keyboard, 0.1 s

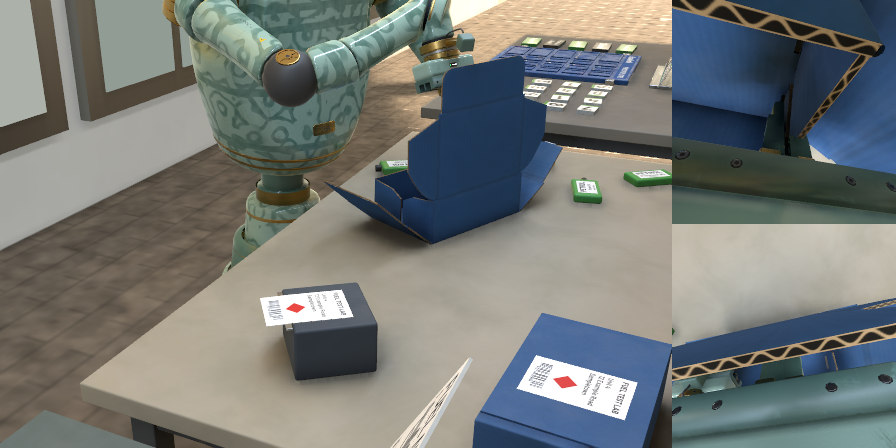R 215 388 1332, 24 92 -32, -78 -1 -62, 0. L 329 562 1460, 27 90 -34, 79 0 62, 2. Base. Camera 589, 0 40 92, 100 0 0

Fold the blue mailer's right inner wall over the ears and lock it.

R> d9 f3 s11 L> x2
